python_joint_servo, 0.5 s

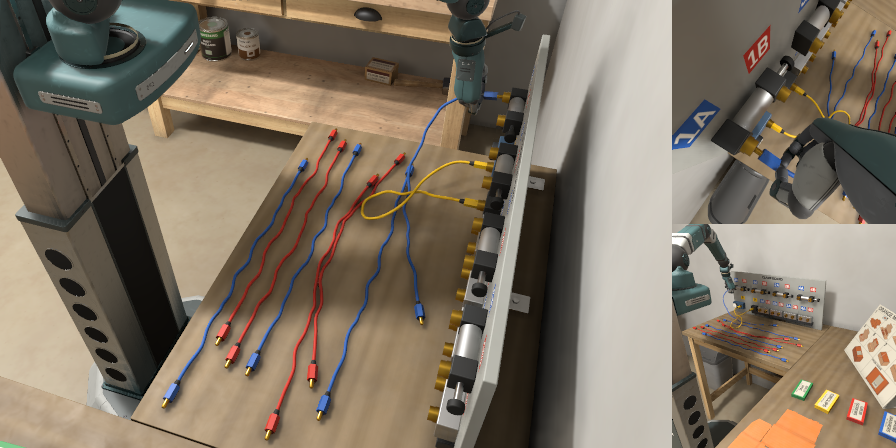R joints -28 65 62 44 129, 666 345 195, 22 65 -73, -6 -74 -67, 0, tips 17 36 106, 19 52 109, 7 45 62. Torso joints 862. Base. Camera 694 -741 874, -21 67 -71, 95 30 0
arm.servo_j([-0.493, 1.131, 1.088, 0.768, 2.251])
arm.gripper.move(0.000)
arm.move_thumb(0.017, 0.036, 0.106)
arm.move_index(0.019, 0.052, 0.109)
arm.move_middle(0.007, 0.045, 0.062)
torso.move(0.862)
base.move(0.000, 0.000, 0.000)

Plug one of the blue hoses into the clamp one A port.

arm.servo_j([-0.474, 1.182, 0.958, 0.846, 2.234])
arm.move_thumb(0.021, 0.061, 0.089)
arm.move_index(0.025, 0.029, 0.089)
